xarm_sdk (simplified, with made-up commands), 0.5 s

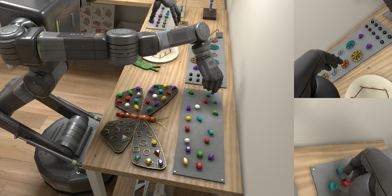R 678 -23 827, 0 0 -100, 68 -73 0, 10, tips 15 29 124, 15 65 126, 6 43 74, -10 40 66, -21 39 59. L 449 232 961, 0 0 -100, -100 0 0, 96, tips 15 12 123, 21 -106 124, 4 -106 125, -13 -107 122, -28 -104 102. Base. Camera 583 -776 1467, -15 71 -69, 98 20 0
right.set_servo_cartesian([678.1, -23.3, 826.8, 179.9, 0.2, 42.8])
right.set_gripper_position(87)
right.move_thumb(14.8, 29.1, 124.3)
right.move_index(15.0, 64.6, 125.8)
right.move_middle(5.9, 43.2, 74.0)
right.move_ring(-9.7, 40.1, 66.0)
right.move_little(-21.4, 39.2, 59.2)
left.set_servo_cartesian([448.6, 231.6, 960.9, 179.9, -0.1, -90.0])
left.set_gripper_position(850)
left.move_thumb(15.1, 12.0, 123.1)
left.move_index(21.1, -105.7, 124.2)
left.move_middle(4.0, -106.2, 125.3)
left.move_ring(-12.5, -106.9, 121.5)
left.move_little(-28.1, -104.4, 102.2)
base.move(0.0, 0.0, 0.0)

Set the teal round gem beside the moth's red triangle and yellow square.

right.set_servo_cartesian([678.8, -22.4, 802.5, 179.9, 0.2, 42.8])
right.move_thumb(14.9, 28.7, 124.3)
right.move_index(14.8, 64.9, 126.0)
right.move_middle(5.8, 43.1, 73.4)
right.move_ring(-9.7, 40.0, 65.7)
right.move_little(-21.0, 38.4, 58.6)
left.set_servo_cartesian([448.5, 231.4, 961.0, 179.9, -0.1, -90.0])
base.move(0.0, -0.1, 0.0)
